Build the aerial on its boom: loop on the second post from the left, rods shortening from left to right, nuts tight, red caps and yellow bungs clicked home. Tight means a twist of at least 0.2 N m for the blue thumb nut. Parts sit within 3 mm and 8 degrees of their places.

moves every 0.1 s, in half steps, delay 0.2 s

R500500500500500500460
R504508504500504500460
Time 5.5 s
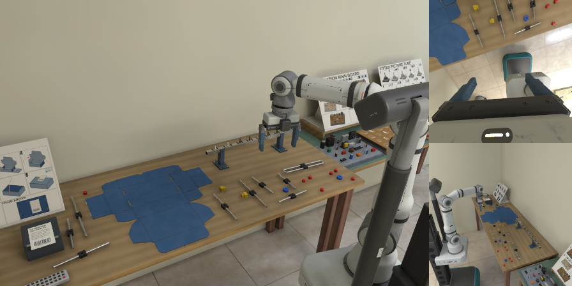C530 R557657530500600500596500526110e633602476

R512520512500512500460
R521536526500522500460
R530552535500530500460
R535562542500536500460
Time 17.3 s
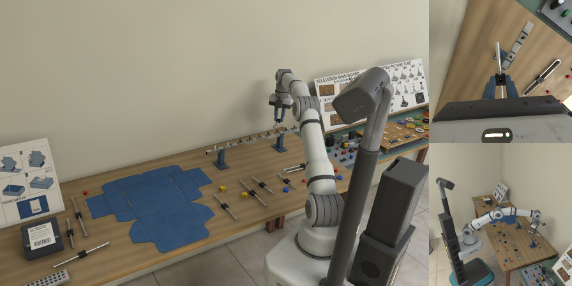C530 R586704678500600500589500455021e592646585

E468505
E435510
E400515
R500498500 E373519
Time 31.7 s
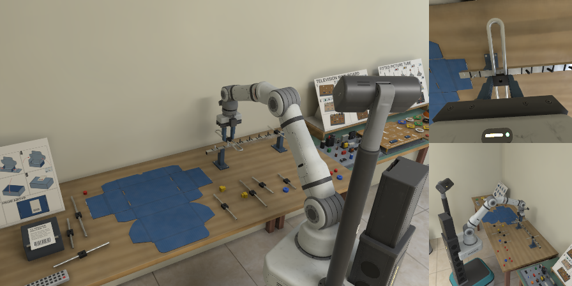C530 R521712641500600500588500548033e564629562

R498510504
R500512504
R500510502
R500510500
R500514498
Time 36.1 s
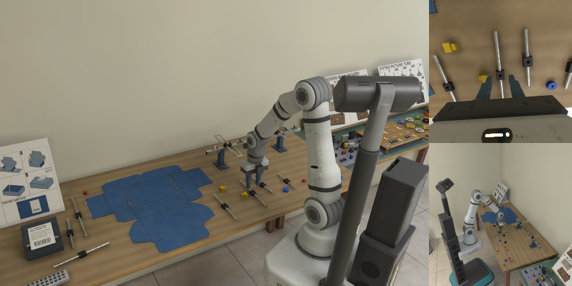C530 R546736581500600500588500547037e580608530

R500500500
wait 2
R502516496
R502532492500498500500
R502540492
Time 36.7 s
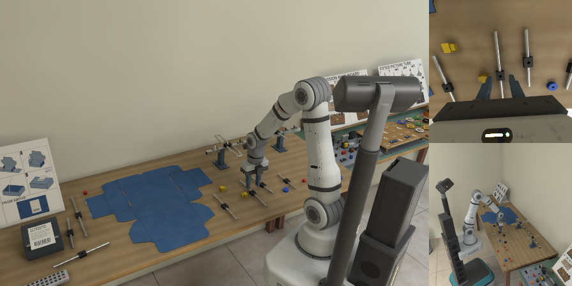C530 R546737582500600500588500547037e579608530

R502534496
R500520500
R500508500
hold
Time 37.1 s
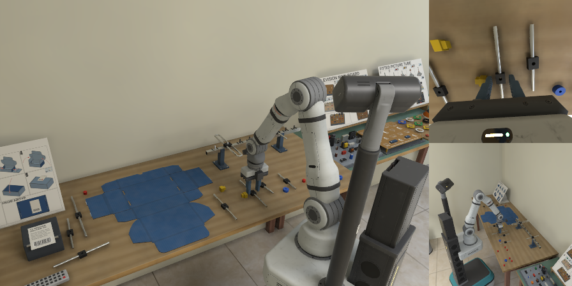C530 R546744580500600500588500548037e576610534

R500500500500500500473
hold
hold
hold
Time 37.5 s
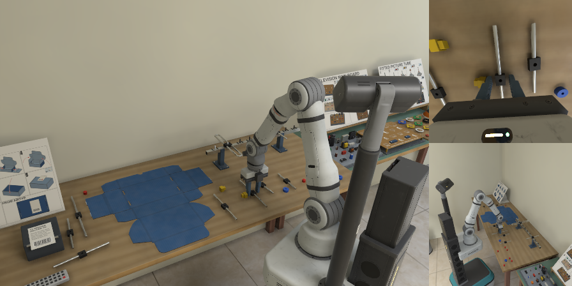C530 R546745580500600500588500548034e576610535

hold
hold
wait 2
R500476500
R500450500
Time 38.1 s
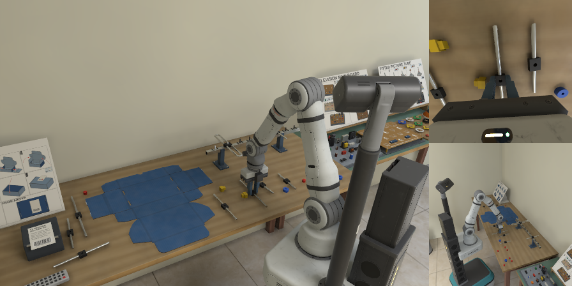C530 R546745580500600500588500548021e576610535

R502420500
R500402500
R500390502
R498388506
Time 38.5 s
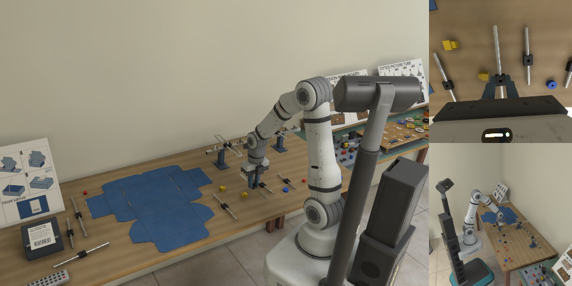C530 R546733581500600500588500548021e580607529

R495400532
R490418560
R486450590
R483476608
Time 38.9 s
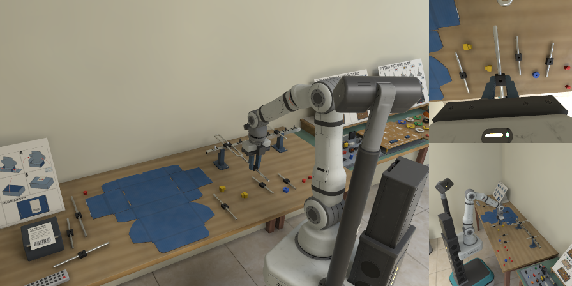C530 R546711584500600500588500548021e588604517

R483492618500500500500
R483496618
R483496616
R483496616
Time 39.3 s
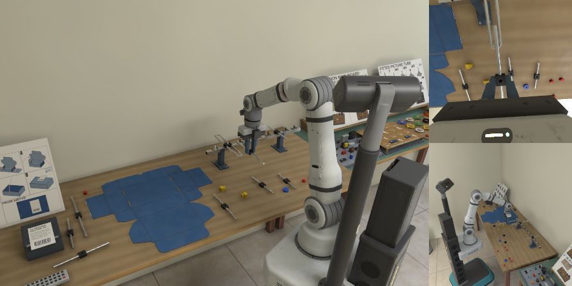C530 R542706606500600499588500548021e583607530

R483496618
R483496618
R483498614
R483504606
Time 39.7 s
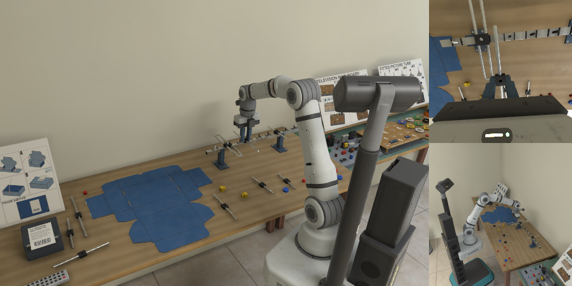C530 R539705629500600499588500548021e577615547

R488520578
R493536546
R498534518502498502500
R500522506
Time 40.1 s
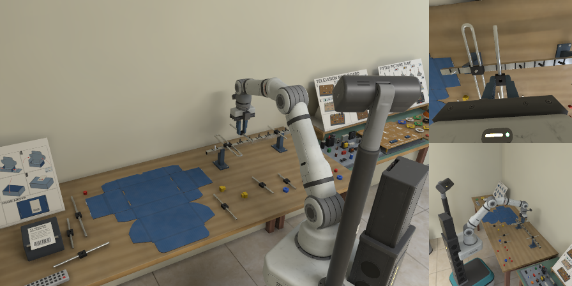C530 R536707648500600499588500548021e572628564

R500510500
R500506498
hold
hold
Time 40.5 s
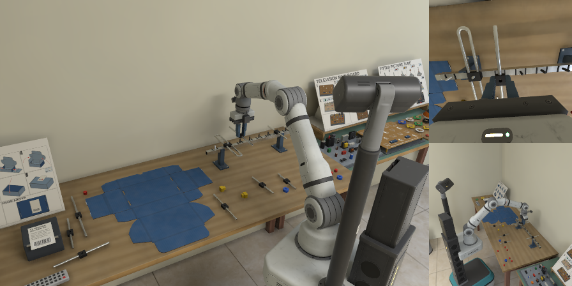C530 R536711650500600500588500548021e571630566

hold
R498504500
R498510498
R498512498
R500510498
R500510500
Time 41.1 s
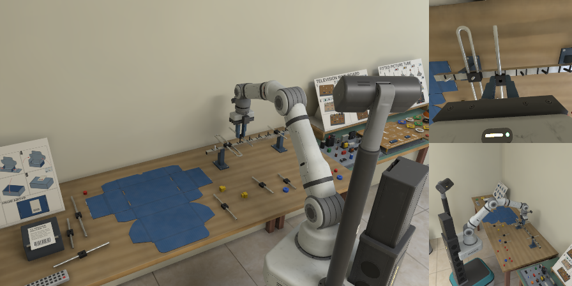C530 R536713650500600500588500548021e571630567

R500514500
R500518500
R500520500
R500520500
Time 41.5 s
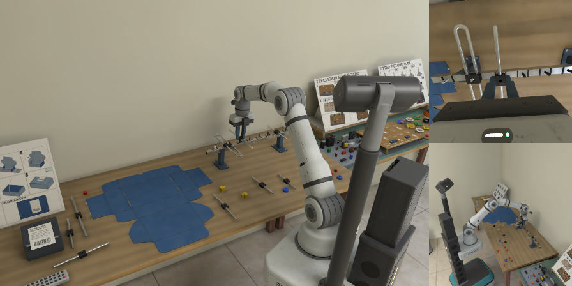C530 R536715650500600500588500548021e571631567

R500516500
R500508500
R500502500
hold
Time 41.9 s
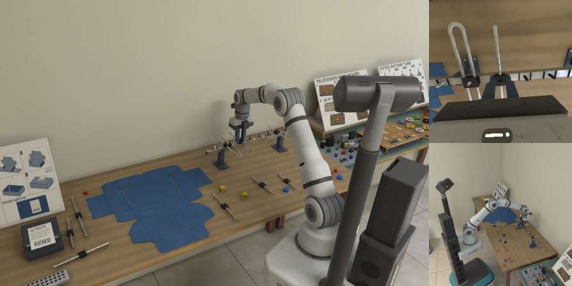C530 R536719650500600500588500548021e570632568

hold
R500502500500500500513
hold
hold
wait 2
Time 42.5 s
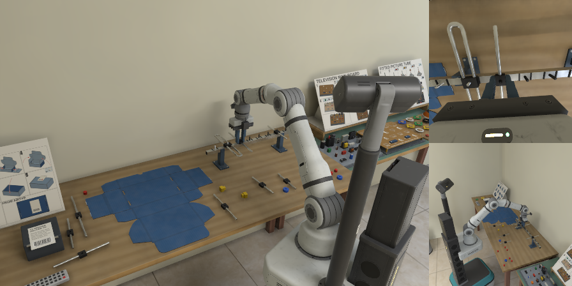C530 R536720650500600500588500548025e570632568

hold
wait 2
R500478498
R498456492
R493438468
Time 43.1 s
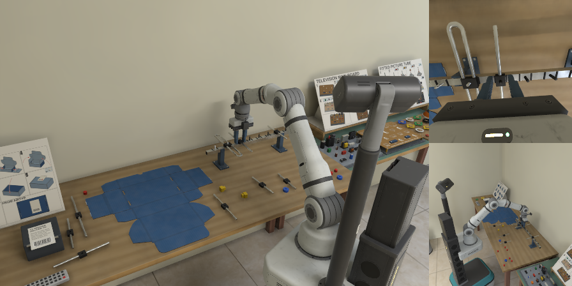C530 R536720650500600500588500548034e570632568

R488440442500500500506
R480458415
R477480399
R475496391
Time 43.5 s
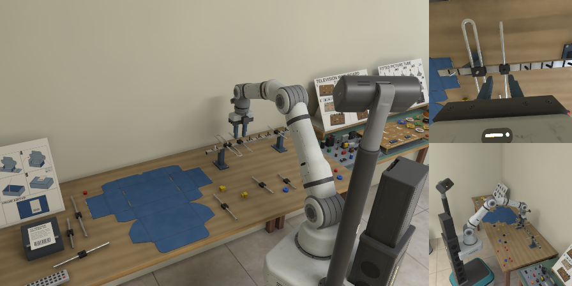C530 R534709644500600500588500548034e571626561

R475498389
R475500389
R475504389
R475510391
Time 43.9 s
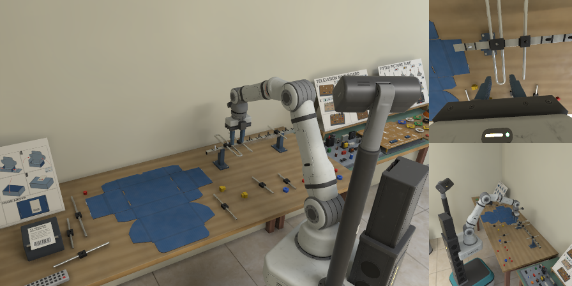C530 R529707622500600501588500548040e573616546

R477518393
R477526395
R477534395
R477538397498498500500
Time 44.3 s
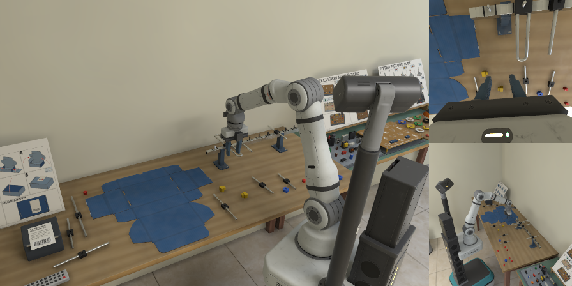C530 R524709600500600501588500548040e575610533

R477542399
R477544401
R479546401
R480552409
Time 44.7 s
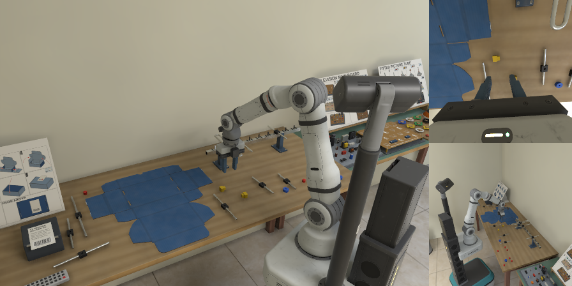C530 R519717579500600501587500549040e575607525

R484558424
R489560452
R495552476
R498534494
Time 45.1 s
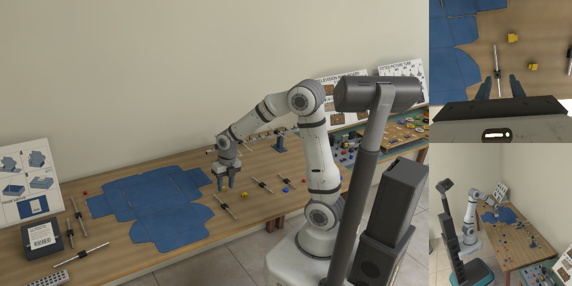C530 R514728561500600501587500549040e572607521

R500520498
R500510500500500500500
hold
hold
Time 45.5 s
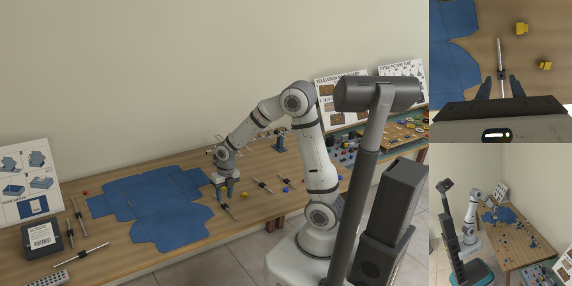C530 R513736558500600500587500549040e567609523

R500500500
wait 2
R504516498
R506532496
R506540496
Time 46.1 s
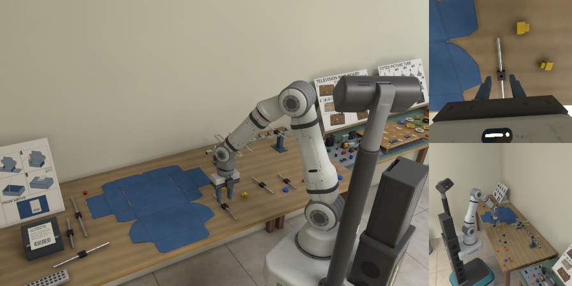C530 R513737558500600500587500549040e566610523

R504536498
R502522498
hold
hold
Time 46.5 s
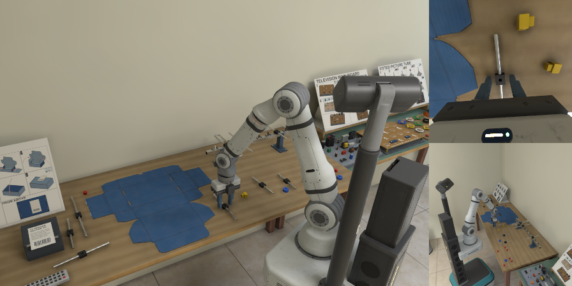C530 R514745557500600500587500549040e562612526

R500498500500500500470
hold
hold
hold
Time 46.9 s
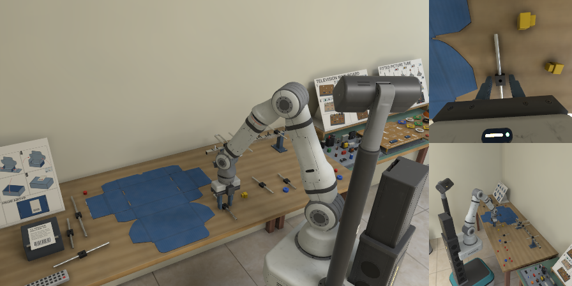C530 R514745557500600500587500549033e562612526

hold
hold
R500500500
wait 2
R500480502
R502456506
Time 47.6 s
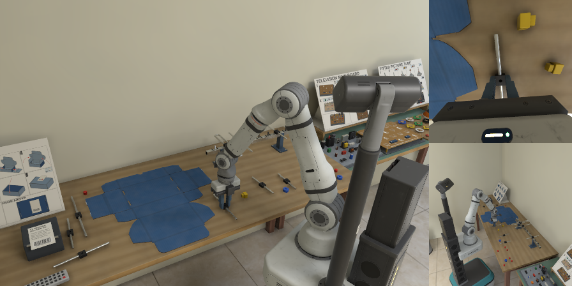C530 R514745557500600500587500549021e562612526

R508428518
R515414532
R523414553
R528422569
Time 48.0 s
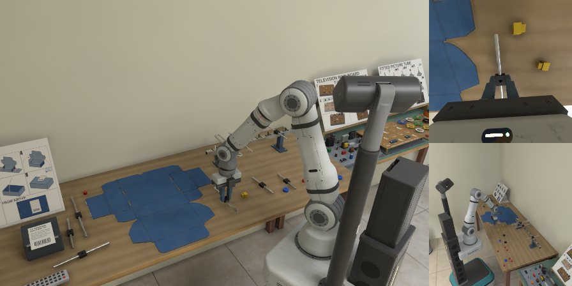C530 R515734559500600500587500549021e567609523

R532428581
R534432585
R538440587
R538448591
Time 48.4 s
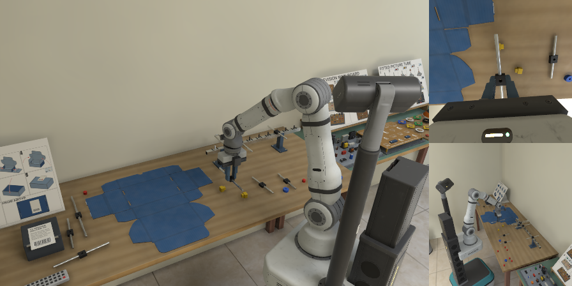C530 R521718574499600500587501549021e577606521

R539460597
R541472599
R543484603
R545490603
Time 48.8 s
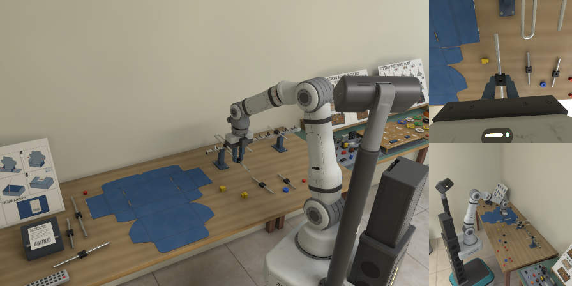C530 R530708593500600500587500549021e580607526

R545494605
R543496605502502500500
R543496605
R543496603
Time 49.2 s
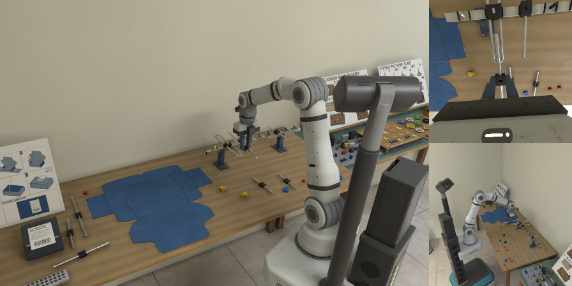C530 R539706614500600500587500549021e579610537

R543496603
R543496603
R545496605
R545496605
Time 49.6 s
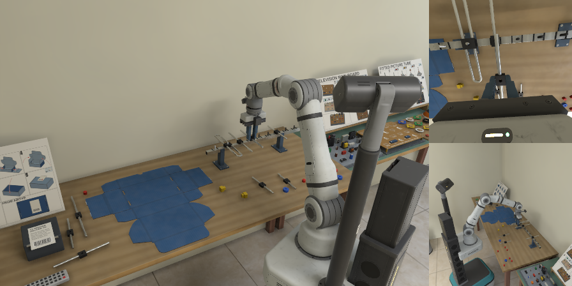C530 R548705635500600500588500548021e579616550

R543500601
R540508593
R528522565
R515536536
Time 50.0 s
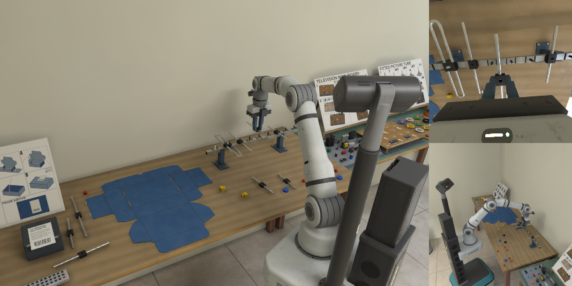C530 R557705656500600500588500548021e580627566

R506530514
R502520504
R500510500
R500506498
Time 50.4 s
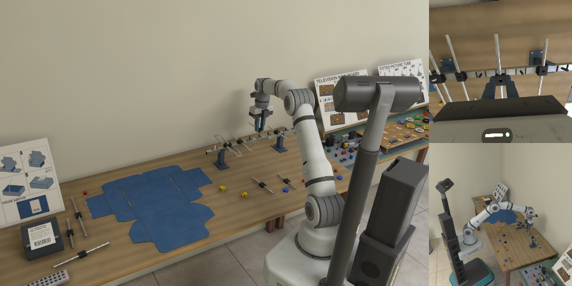C530 R560710663500600500588500548021e581634574

hold
hold
hold
hold
R500504500
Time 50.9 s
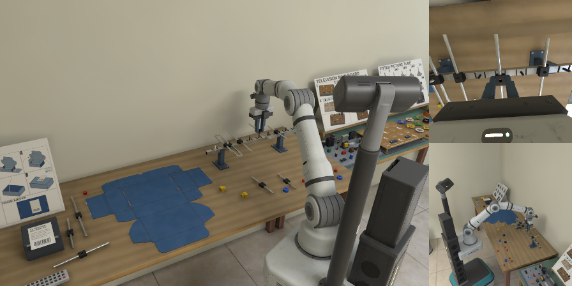C530 R560712663500600500588500548021e581634574

R500510500
R500512498
R500510498
R500510500
R500514500
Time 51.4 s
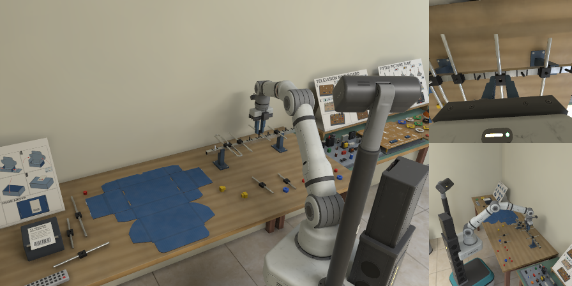C530 R560714663500600500588500548021e581635574

R500518500
R500524500
R500520500
R500516500
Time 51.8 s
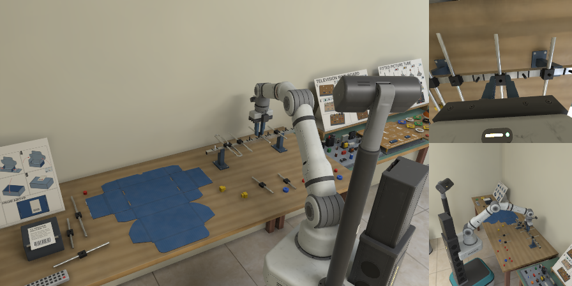C530 R560717663500600500588500548021e581635575

R500508500
hold
hold
R500502500500500500513
